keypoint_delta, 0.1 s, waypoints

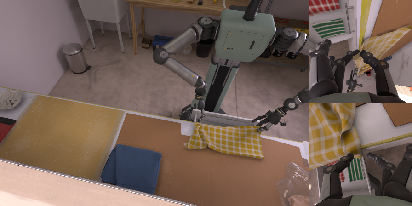R 289 1127 721, -12 79 -60, -92 13 36, 34, tips 0 -27 145, 23 103 129, 0 25 146, -23 102 129. L 689 1095 629, -58 77 -29, -19 -46 -87, 0, tips 0 7 145, 23 -77 145, 0 -9 148, -23 -77 146. Base. Camera 1979, 0 79 61, 100 -1 0

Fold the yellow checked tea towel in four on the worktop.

R494505494518501504507503501t500500500i500501499m500500500r500500500 L500500500t500488495i500500500m500521490r500501500 B500500500
